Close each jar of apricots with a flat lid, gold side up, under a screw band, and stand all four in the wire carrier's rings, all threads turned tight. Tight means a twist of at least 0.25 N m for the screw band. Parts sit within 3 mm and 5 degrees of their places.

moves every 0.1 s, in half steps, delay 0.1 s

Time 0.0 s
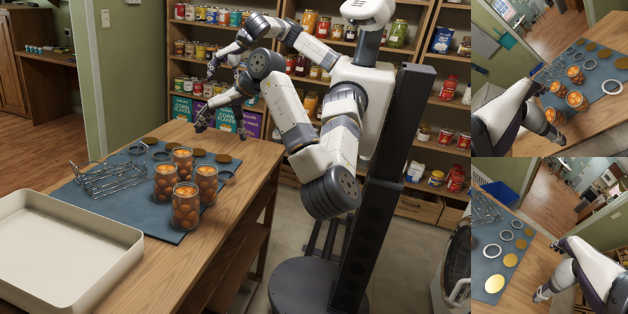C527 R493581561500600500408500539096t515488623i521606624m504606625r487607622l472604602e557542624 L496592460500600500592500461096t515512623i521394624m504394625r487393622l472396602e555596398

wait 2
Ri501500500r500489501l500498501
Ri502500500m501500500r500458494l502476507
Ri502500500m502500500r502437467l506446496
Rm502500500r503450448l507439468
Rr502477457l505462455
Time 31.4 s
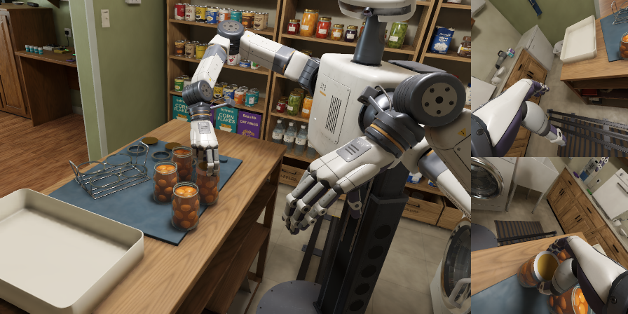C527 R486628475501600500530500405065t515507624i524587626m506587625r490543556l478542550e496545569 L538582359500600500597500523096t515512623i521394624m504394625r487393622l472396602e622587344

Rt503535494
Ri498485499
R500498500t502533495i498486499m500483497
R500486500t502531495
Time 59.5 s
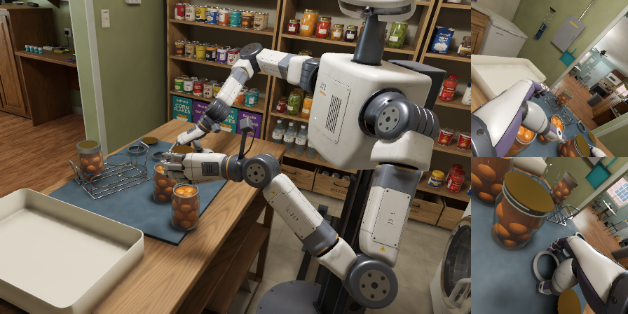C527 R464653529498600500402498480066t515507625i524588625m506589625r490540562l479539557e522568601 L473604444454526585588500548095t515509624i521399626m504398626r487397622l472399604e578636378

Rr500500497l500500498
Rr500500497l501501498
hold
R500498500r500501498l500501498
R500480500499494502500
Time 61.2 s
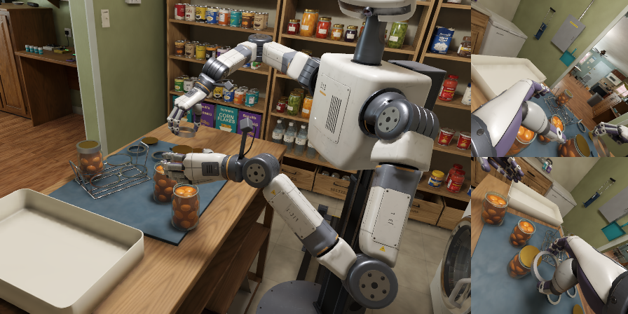C527 R465614511491599493427489433066t515507625i524588625m506588625r490543556l478542551e525557603 L473604444454526585588500548095t515509624i521399626m504398626r487397622l472399604e577636378

R501520469497482503500
R501516490498490501500
hold
hold
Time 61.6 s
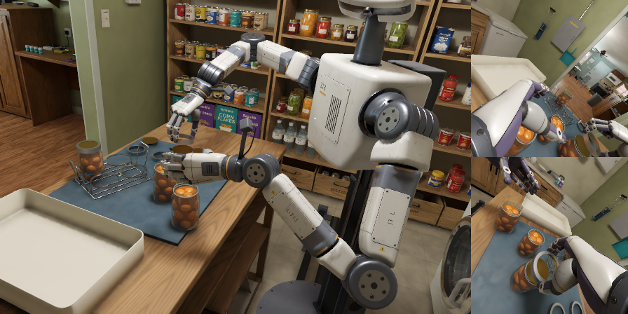C527 R464616502491599490437486423066t515507625i524588625m506588625r490543556l478542551e519556599 L473603445454526585588500548095t515509624i521399626m504398626r487397622l472399604e577636378

hold
hold
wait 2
R499522502
R499540502498500499500
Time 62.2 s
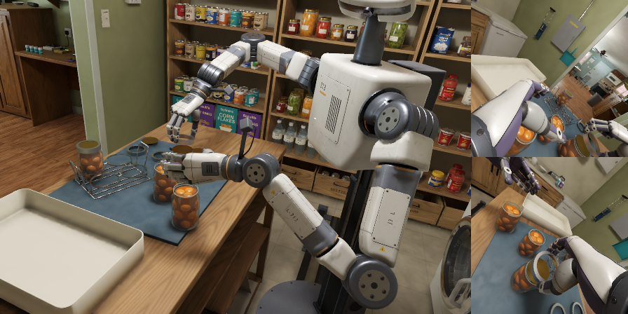C527 R465616502491599490437486423066t515507625i524588625m506588625r490543556l478542551e519556599 L473604444454526585588500548095t515509624i521399626m504398626r487397622l472399604e577636378

R499538502t502523498
R498520499
R497510495
R494504492502500499500
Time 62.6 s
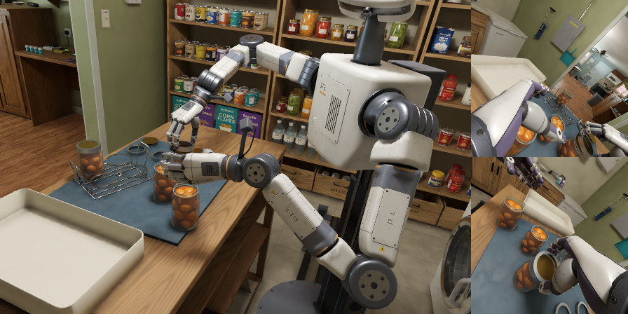C527 R464623503491599489437486423066t515507625i524588625m506588625r490543556l478542551e519559599 L473604445454526585588500548095t515509624i521399626m504398626r487397622l472399604e577636378

R494502492508500494500
R494504494514500490500
R497508497514500488500
R499510498514500490500
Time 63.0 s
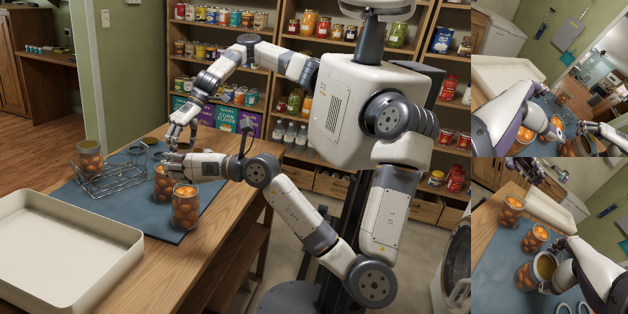C527 R464624501495600494437492423066t515507625i524588625m506588625r490543556l478542551e515557596 L473603445454526585588500548095t515509624i521399626m504398626r487397622l472399604e577636378

R501508498
hold
hold
hold
hold
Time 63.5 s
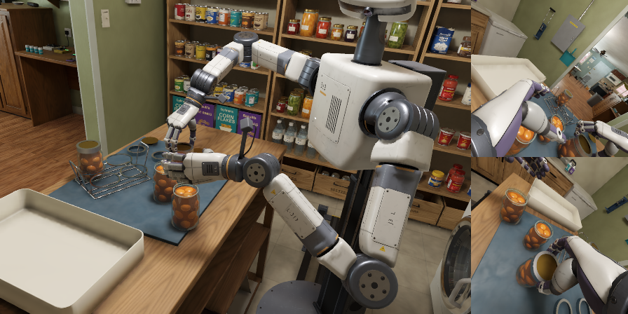C527 R464625501500600500437500423066t515507625i524587626m506588625r490543556l478542551e512556593 L473603445454526585588500548095t515509624i521399626m504398626r487397622l472399604e577636378

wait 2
R500506500501530498500t501530496i500487500m499486498
R500506500501562498500t501532495i500486500m499485498
R500506500500584500500
R498506499500594500500i498486499
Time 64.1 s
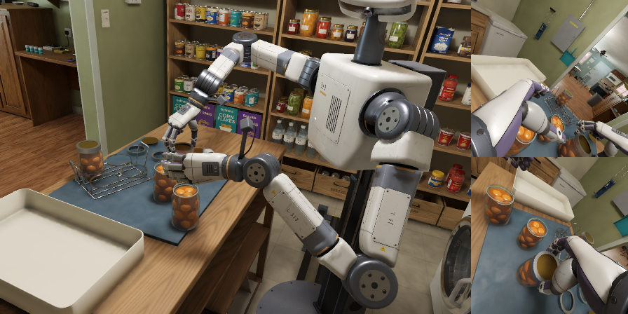C527 R464625501500600500418500443065t514507625i525587626m506588625r490543556l478542551e511556592 L474603444454526585588500548095t515509624i521399626m504398626r487397622l472399604e577636378

R498506499500604500500t503530495
R498506499500610500500t503529496i498487500e438498423
R498506499500616500500t502527497i499488500m501487498
R498506501502618501500t502525497i499489500m501488498
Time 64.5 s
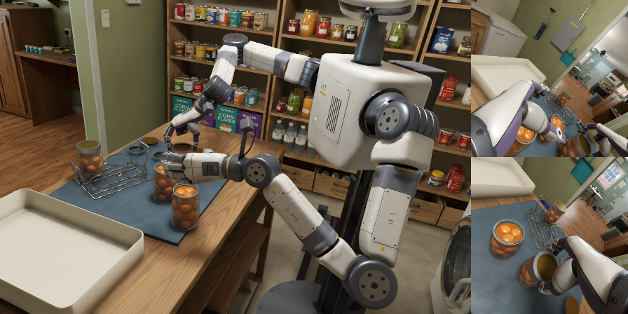C527 R464625501500600499401500513066t515507624i524587626m505588625r490543556l478542551e502557581 L473603444454526585588500548095t515509624i521399626m504398626r487397622l472399604e577636378

R498506501502618499500t502524498i499490500e447508400
R500506500501618498500t502523498m500489499e458478397
R500506500501618498500e470448399
R499506502502618499500t502524498m500488499e481438404
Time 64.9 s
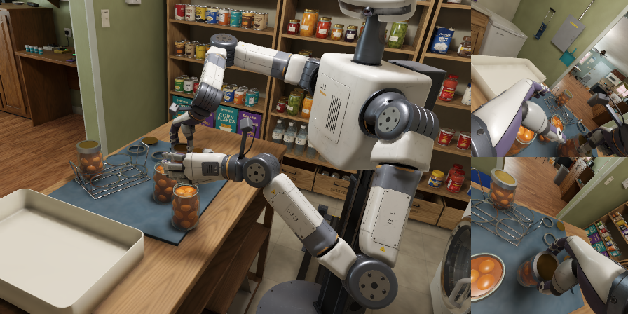C527 R464625501500600499443501582066t514507624i524587626m506588625r490543556l478542551e491556561 L473603445454526585588500548095t515509624i521399626m504398626r487397622l472399604e577636378

R499506502502618499500t503525497e488458421
R499504502500618500500t503526497i498489499e492486445
R499504502500618500500m500487498
R499504502500618500500
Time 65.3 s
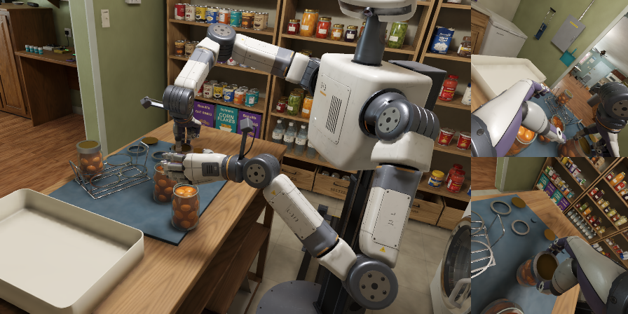C527 R463625501499600500523500597066t515507624i524587625m506588625r490543556l478542551e488547545 L473604444454526585588500548095t515509624i521399626m504398626r487397622l472399604e577636378

R499504502500618500500t502525497i499489500e496528507
R501504502500618500500t502523498i499490500m500488499
R501504502498616499500t501522498m500489499
R499504502498616499500e509516553
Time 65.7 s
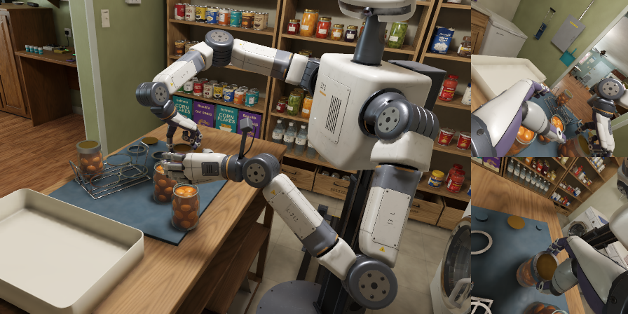C527 R464626501500600501588500548066t516507624i524587625m506588625r490543556l478542551e487552546 L473603444454526585588500548095t515509624i521399626m504398626r487397622l472399604e577636378

R499504502500616500500
R499504502500616500500
R500504500498612499500
R500504500498606501500
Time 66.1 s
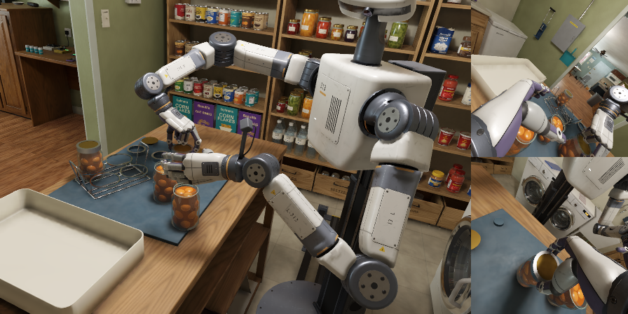C527 R463626501500600501595500468066t515507624i524588625m506588625r490543556l478542551e490555559 L473603444454526585588500548095t515509624i521399626m504398626r487397622l472399604e577636378

R500502500499584502500t501513499i499494500m500494499
R500502500500546500500t500502500i500499500m500499500
Rt500498500i500502500m500502500
Rt500497500i500504500m500504500
